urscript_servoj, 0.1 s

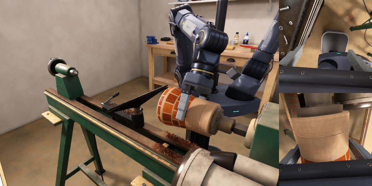R joints -10 24 -12 76 -36 64 -36, 570 -347 1093, 29 -31 -91, 63 -65 42, 110. L joints -38 6 -16 82 -17 100 20, 377 192 1204, 0 0 -100, 0 -100 0, 110. Torso joints 500. Camera 1021 -511 1384, -91 3 -42, 6 100 -4
servoj([-0.1735, 0.4203, -0.2169, 1.3300, -0.6234, 1.1172, -0.6344]) # right
rq_move(0) # right
servoj([-0.6575, 0.0988, -0.2720, 1.4313, -0.3017, 1.7427, 0.3526]) # left
rq_move(0) # left
set_torso([0.500])

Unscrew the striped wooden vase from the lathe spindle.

servoj([0.0101, 0.5832, -0.1397, 0.9561, -0.2982, 1.5328, -0.9061]) # right
